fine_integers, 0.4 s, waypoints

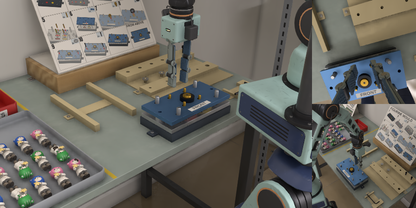R 385 149 910, 0 0 -100, 26 -97 0, 36. Base. Camera -579 741 1436, 77 -42 -48, -47 -88 2
38543,14942,90988,31152,4045,58,3598,0,0,0

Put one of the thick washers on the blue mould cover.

53525,15101,89091,31150,4038,94,3599,-2,-10,-2
